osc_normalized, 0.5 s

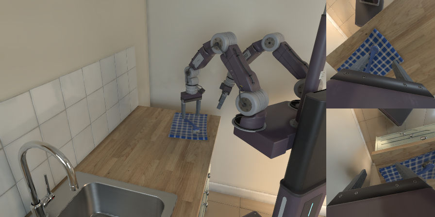R 499 -17 108, 22 21 -95, -71 70 -1, 100. L 420 262 126, 0 -1 -100, 5 100 -1, 81. Camera -604 945 744, 81 -40 -43, -45 -89 -1

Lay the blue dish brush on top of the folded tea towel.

[-0.001, 0.002, 0.001, 0.000, 0.000, 0.000, -0.83, -0.403, 0.293, 0.199, 0.000, -0.008, 0.182, -0.60]
